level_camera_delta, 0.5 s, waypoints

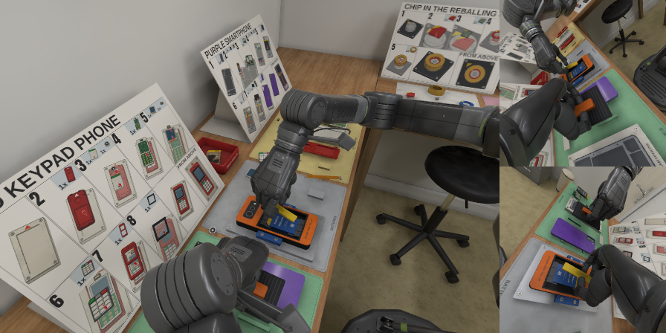R 56 481 398, 0 100 0, -57 0 -82, 4, tips 18 32 107, 18 59 108, 6 44 68, -10 41 61, -21 40 55. L -2 464 217, 0 100 1, -41 1 -91, 7, tips 17 -31 107, 18 -61 108, 6 -45 65, -10 -43 58, -22 -41 53. Base. Camera 1358, 0 67 75, 100 1 0

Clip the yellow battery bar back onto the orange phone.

R512527494499478499497t500502499i501496498m500500500r500500500l501500501 L500500500500500500493t500498499i500505497m500500500r500500500l500500500 B500500500
